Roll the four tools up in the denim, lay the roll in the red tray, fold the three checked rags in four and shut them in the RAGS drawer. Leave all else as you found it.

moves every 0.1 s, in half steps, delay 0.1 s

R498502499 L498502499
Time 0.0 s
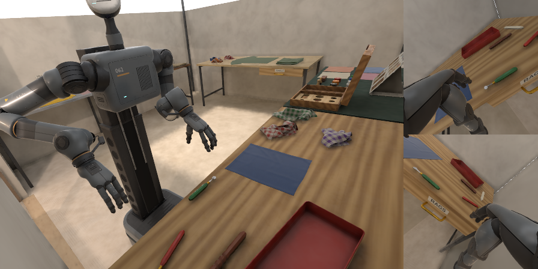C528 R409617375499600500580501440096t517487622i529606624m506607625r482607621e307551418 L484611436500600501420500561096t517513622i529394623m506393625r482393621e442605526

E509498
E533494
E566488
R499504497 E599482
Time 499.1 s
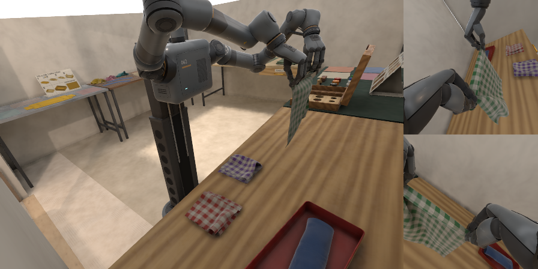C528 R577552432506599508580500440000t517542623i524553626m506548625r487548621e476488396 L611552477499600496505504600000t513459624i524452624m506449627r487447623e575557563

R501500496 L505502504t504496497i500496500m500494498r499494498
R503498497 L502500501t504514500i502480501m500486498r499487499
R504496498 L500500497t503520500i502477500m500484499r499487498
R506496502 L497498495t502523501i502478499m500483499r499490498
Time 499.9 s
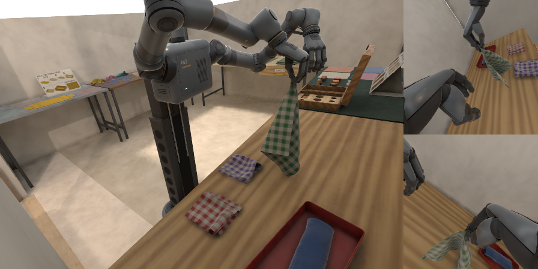C528 R578551432506599508580500440000t517542623i524553626m506548625r487548621e477488397 L610552476500600497504503600038t517480623i526426624m506427624r485427621e575557562

L495500496
R502500501
Lm500501500
hold
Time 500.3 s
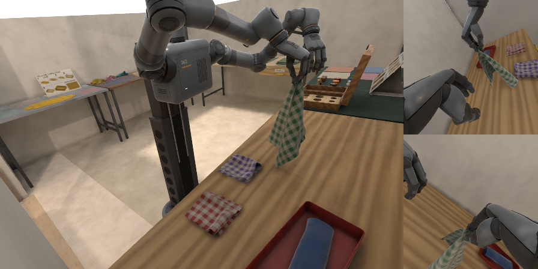C528 R579550433506599508580500440000t517542624i524553626m506548625r487548621e478488398 L610551475500600497504503600037t517480623i526427625m506426624r485427621e575557562

hold
R502494501 L505490507499498502500
R503488500503500500500 L508480512499498504500
R504486501 L510474516499496507500
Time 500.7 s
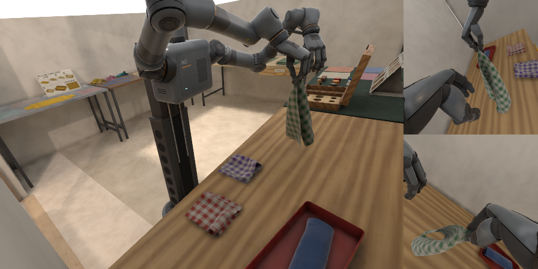C528 R579550433506599509580500440000t517542623i524553626m506548625r487548621e478487398 L610550476499600497503503600036t517480623i526427625m506427624r485427621e575556562

R504486501503500497500 L510474516499496507500
R504486501 L510474516500496506500
R504488498503500497500 L508478515500496506500
R503492500 L505486510
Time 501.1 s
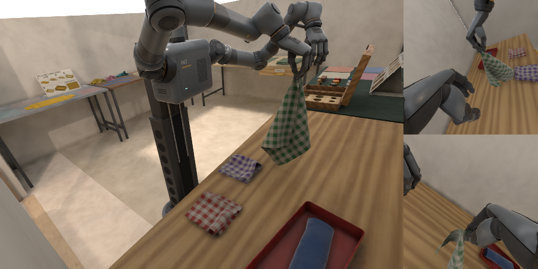C528 R581546433508599510580500440000t517542623i524553626m506548625r487548621e477487398 L612545479494600496500504600036t517480623i526427625m506427624r485427621e577553561

Re499492504
hold
hold
hold
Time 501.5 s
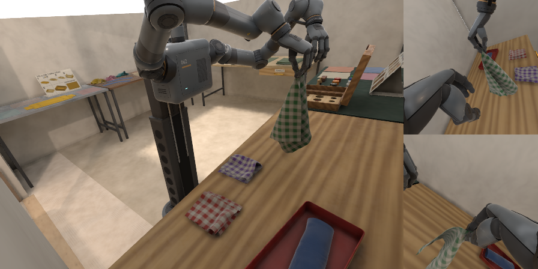C528 R581545433509599511580500440000t517542624i524553626m506548625r487548621e477486398 L613542480493600496499504600036t517480623i526427625m506427624r485427621e577552561

hold
R498504499
hold
hold
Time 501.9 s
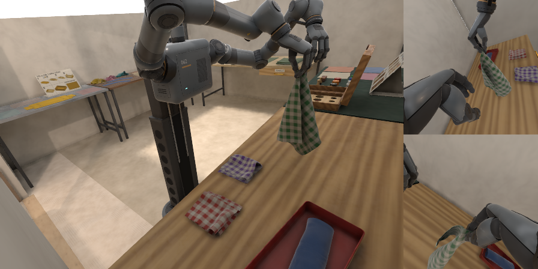C528 R581545433509599511580500440000t517542624i524553626m506548625r487548621e477486398 L613543480493600496499504600036t517480623i526427625m506427624r485427621e577552561

hold
hold
hold
hold
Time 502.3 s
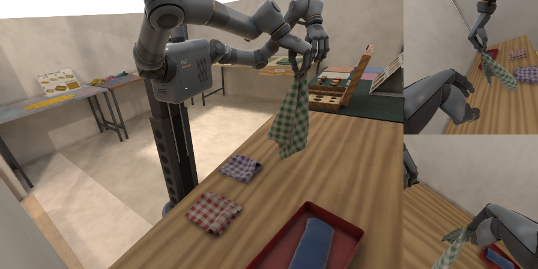C528 R581545433509599511580500440000t517542624i524553626m506548625r487548621e477486398 L613543480493600496499504600036t517480623i526427625m506427624r485427621e577552561

hold
hold
hold
hold
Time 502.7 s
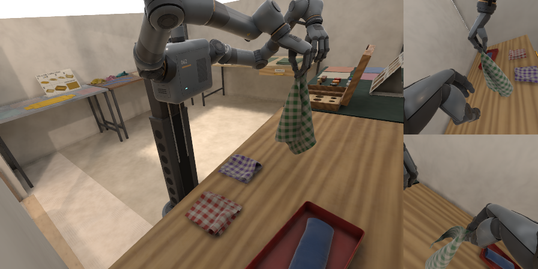C528 R581545433509599511580500440000t517542624i524553626m506548625r487548621e477486398 L613543480493600496499504600036t517480623i526427625m506427624r485427621e577552561

hold
hold
hold
hold
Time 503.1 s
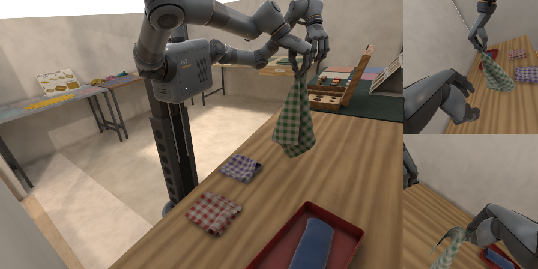C528 R581545433509599511580500440000t517542624i524553626m506548625r487548621e477486398 L613543480493600496499504600036t517480623i526427625m506427624r485427621e577552561

hold
hold
hold
hold
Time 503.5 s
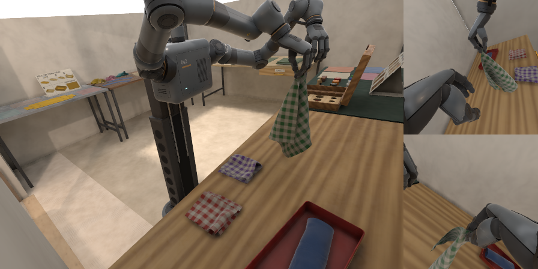C528 R581545433509599511580500440000t517542624i524553626m506548625r487548621e477486398 L613543480493600496499504600036t517480623i526427625m506427624r485427621e577552561

hold
hold
hold
hold
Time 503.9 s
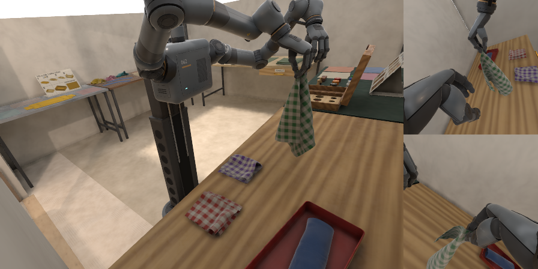C528 R581545433509599511580500440000t517542624i524553626m506548625r487548621e477486398 L613543480493600496499504600036t517480623i526427625m506427624r485427621e577552561

hold
hold
hold
hold
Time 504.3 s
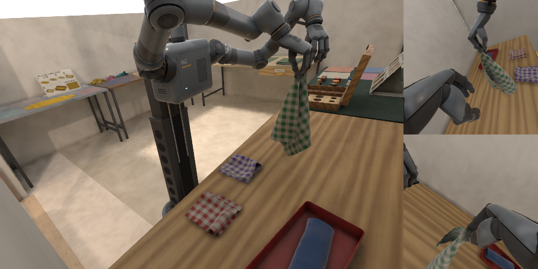C528 R581545433509599511580500440000t517542624i524553626m506548625r487548621e477486398 L613543480493600496499504600036t517480623i526427625m506427624r485427621e577552561

hold
hold
hold
hold
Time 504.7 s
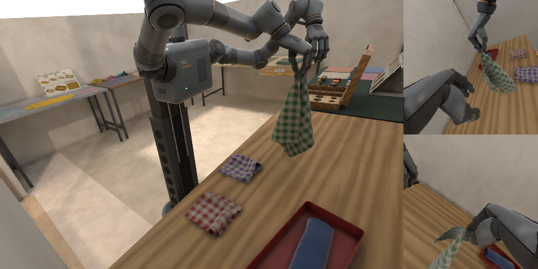C528 R581545433509599511580500440000t517542624i524553626m506548625r487548621e477486398 L613543480493600496499504600036t517480623i526427625m506427624r485427621e577552561

hold
hold
hold
hold
